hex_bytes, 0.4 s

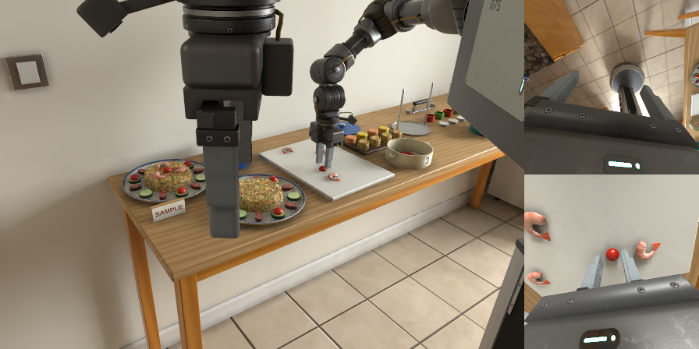R 198 564 1167, 0 100 0, 50 0 -87, 34. L -22 163 301, 0 100 0, 5 0 100, 110. Camera 604, 0 46 89, 100 -1 0

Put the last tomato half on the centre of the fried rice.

7FB7FF8867FE805801BAB8007FF800800800800000
